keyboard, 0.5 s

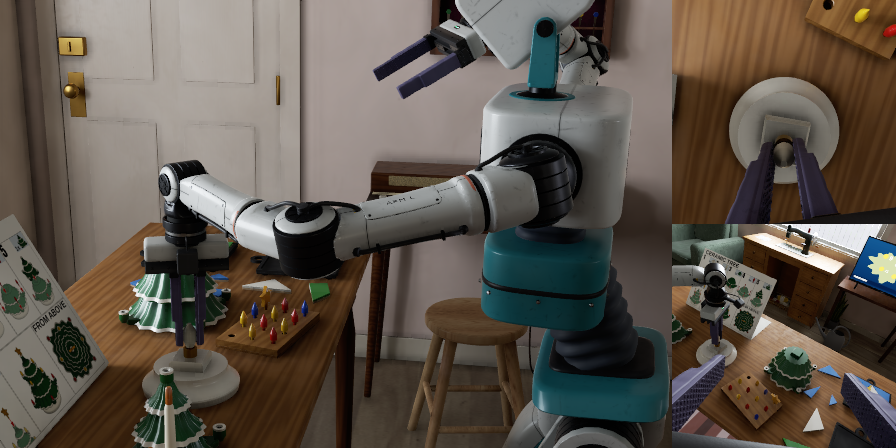R 106 227 1669, -85 50 -19, -27 -9 96, 128. L -231 598 1350, 0 100 1, 98 0 19, 21. Base. Camera 689, 0 29 96, 100 -1 0

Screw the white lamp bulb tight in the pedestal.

L> e56 x5
